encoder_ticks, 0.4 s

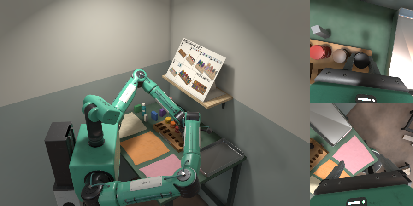R joints 106 9 -85 88 -74 98 -99, 534 68 266, 0 0 -100, 0 -100 0, 110. L joints -47 125 26 111 76 -52 86, 593 429 65, 36 19 -91, 50 -86 1, 41. Torso joints 543. Base. Camera 299 -1094 1321, 3 84 -54, 100 -5 -1
3259,2147,1086,3044,1205,3167,919,110,1510,3475,2342,3316,2909,1460,3031,41,543,0,0,2048

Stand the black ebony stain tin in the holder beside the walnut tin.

3259,2147,1086,3044,1205,3167,919,110,1495,3478,2341,3313,2896,1470,3044,36,543,0,0,2048
